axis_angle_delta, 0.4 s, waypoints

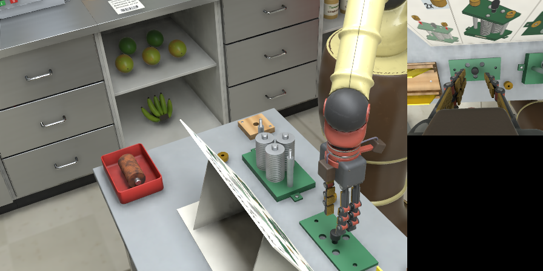R 544 460 90, 0 0 -100, -6 -100 0, 50. Base. Camera 1118 1111 968, -32 -73 -60, -89 45 -9

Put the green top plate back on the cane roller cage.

position: 0.2 -0.1 -4.8; rotation: 0.34 -0.36 0.87 0.6; gripper: 4.0
base: 0.0 0.0 0.0
